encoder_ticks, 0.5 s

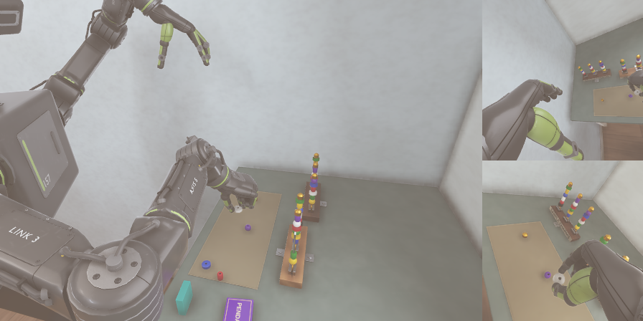R joints 78 37 -82 109 52 -69 69, 509 -60 101, -3 17 -98, 99 17 0, 9, tips 15 30 124, 15 63 125, 6 44 70, -10 41 62, -22 39 56. L joints 137 39 -89 101 -81 96 -118, 425 142 438, 0 0 -100, -100 0 0, 96, tips 15 12 123, 21 -106 124, 4 -106 125, -13 -107 122, -28 -104 102. Torso joints 370. Base. Camera 393 -632 544, 19 86 -47, 97 -24 -4
2933,2473,1121,3292,2637,1261,2833,9,15,30,124,15,63,125,6,44,70,-10,41,62,-22,39,56,3609,2494,1036,3196,1128,3139,708,96,15,12,123,21,-106,124,4,-106,125,-13,-107,122,-28,-104,102,370,0,0,2048

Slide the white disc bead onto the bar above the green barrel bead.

2989,2582,1191,3182,2819,1288,2591,5,16,33,123,16,61,124,6,44,70,-10,41,62,-21,39,56,3608,2494,1036,3196,1128,3139,708,96,15,12,123,21,-106,124,4,-106,125,-13,-107,122,-28,-104,102,370,0,0,2048
